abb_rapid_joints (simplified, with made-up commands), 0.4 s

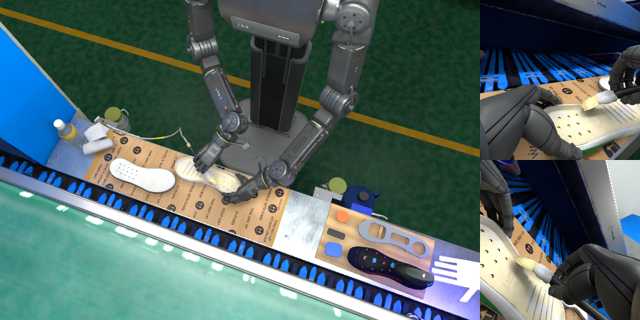R joints -2 7 -43 91 -56 -70 63, 433 -100 72, 26 -37 -89, 93 -16 33, 10, tips 13 28 105, 17 52 105, 3 50 105, -10 46 102, -23 47 92. L joints 8 11 -29 67 80 -31 -18, 449 4 26, -14 -75 -65, -98 18 -1, 70, tips 13 2 105, 18 -80 106, 4 -81 106, -11 -80 102, -23 -78 91. Torso joints 853. Base. Camera 781 188 1252, -33 -14 -93, -35 94 -2
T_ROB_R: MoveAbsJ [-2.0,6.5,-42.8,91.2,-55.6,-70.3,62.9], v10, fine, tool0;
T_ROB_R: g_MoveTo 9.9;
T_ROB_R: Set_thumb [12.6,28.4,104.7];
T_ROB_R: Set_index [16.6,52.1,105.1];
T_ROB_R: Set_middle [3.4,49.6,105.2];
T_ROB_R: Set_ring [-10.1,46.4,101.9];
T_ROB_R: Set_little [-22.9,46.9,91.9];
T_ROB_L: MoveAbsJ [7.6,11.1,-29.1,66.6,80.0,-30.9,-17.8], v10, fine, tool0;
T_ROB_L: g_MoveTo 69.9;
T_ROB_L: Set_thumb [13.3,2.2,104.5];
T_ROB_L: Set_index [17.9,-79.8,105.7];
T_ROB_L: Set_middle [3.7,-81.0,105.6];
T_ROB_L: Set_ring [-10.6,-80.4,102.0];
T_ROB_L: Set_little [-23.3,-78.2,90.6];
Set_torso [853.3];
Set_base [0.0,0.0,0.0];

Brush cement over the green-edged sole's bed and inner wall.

T_ROB_R: MoveAbsJ [0.6,3.2,-42.8,84.8,-57.0,-69.6,65.9], v80, fine, tool0;
T_ROB_R: g_MoveTo 0.0;
T_ROB_R: Set_thumb [11.5,48.4,96.7];
T_ROB_R: Set_index [16.6,37.2,99.3];
T_ROB_R: Set_middle [3.4,44.8,102.9];
T_ROB_R: Set_ring [-9.8,44.1,101.0];
T_ROB_R: Set_little [-22.9,46.8,91.8];
T_ROB_L: MoveAbsJ [7.7,11.0,-29.0,66.2,80.2,-31.1,-17.8], v10, fine, tool0;
T_ROB_L: g_MoveTo 55.2;
T_ROB_L: Set_thumb [12.4,-12.5,105.4];
T_ROB_L: Set_index [17.9,-71.8,106.6];
T_ROB_L: Set_middle [3.6,-77.8,105.7];
T_ROB_L: Set_ring [-10.6,-78.2,102.2];
T_ROB_L: Set_little [-25.5,-78.1,91.2];
